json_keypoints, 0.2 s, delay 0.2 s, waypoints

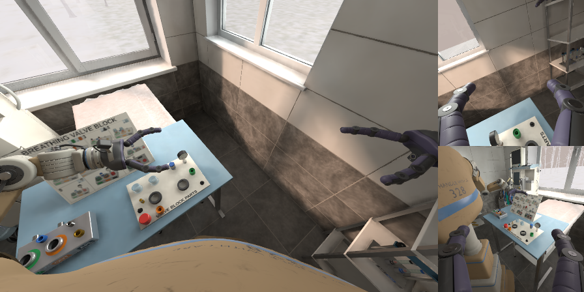R 302 -304 470, -1 98 -19, 99 -2 -12, 126, tips 0 -74 146, 0 74 147. L 358 209 363, 44 -87 -22, -89 -37 -27, 114, tips 0 66 146, 0 -65 147. Base. Camera 89 5 728, 62 4 -78, 7 -100 0
{"right": {"points": [302.3, -421.8, 492.5, 229.0, -302.7, 478.4, 374.0, -305.2, 460.7], "thumb": [0.0, -74.4, 146.1], "index": [0.0, 73.6, 146.7]}, "left": {"points": [305.4, 313.6, 389.0, 298.0, 183.6, 344.7, 417.2, 233.9, 381.5], "thumb": [0.0, 66.0, 146.4], "index": [0.0, -65.1, 147.0]}, "base": [0.0, 0.0, 0.000]}

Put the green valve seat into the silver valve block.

{"right": {"points": [302.3, -422.4, 492.4, 229.1, -303.4, 478.2, 374.1, -305.9, 460.7]}, "left": {"points": [301.7, 290.9, 335.0, 319.2, 161.4, 306.8, 416.9, 227.1, 312.0], "thumb": [0.0, 57.9, 146.4], "index": [0.0, -54.5, 147.0]}, "base": [0.3, -0.3, -0.001]}
